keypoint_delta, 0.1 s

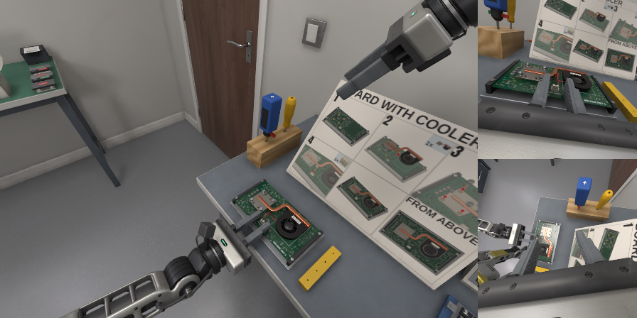R 191 159 345, -50 82 28, 50 0 87, 62. L 53 467 251, 80 3 60, 60 0 -80, 26. Base. Head -10 45. Camera 506, 0 71 71, 100 0 0

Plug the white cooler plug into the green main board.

R500500500 L482488485514506482484506520 B500500500 E499500
